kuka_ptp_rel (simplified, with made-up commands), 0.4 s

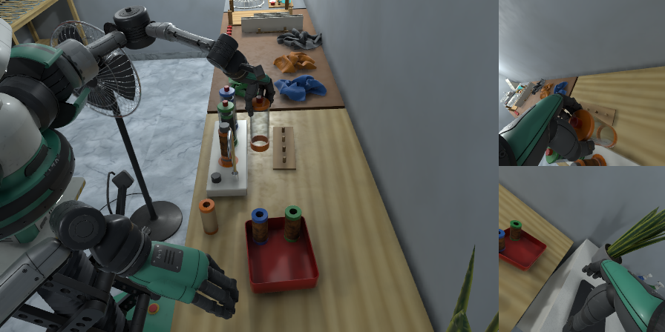R joints 72 80 -55 134 -112 80 -127, 421 -251 304, 0 0 -100, 100 0 0, 96, tips 15 -12 123, 21 106 124, 4 106 125, -13 107 122, -28 104 102. L joints 108 60 -101 104 61 -90 88, 535 321 282, -2 1 -100, -71 -71 0, 50, tips 15 -14 124, 21 -80 126, 4 -78 125, -13 -72 121, -28 -74 109. Torso joints 312. Base. Camera 532 -521 806, -3 75 -66, 100 0 -4

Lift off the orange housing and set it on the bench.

R: PTP_REL {A1 -0.03, A2 0.14, A3 0.00, A4 0.23, A5 -0.02, A6 -0.04, A7 0.13}
L: PTP_REL {A1 -7.65, A2 -9.19, A3 -3.49, A4 -8.28, A5 -4.33, A6 6.93, A7 6.36}
L: GRIP(35.0)
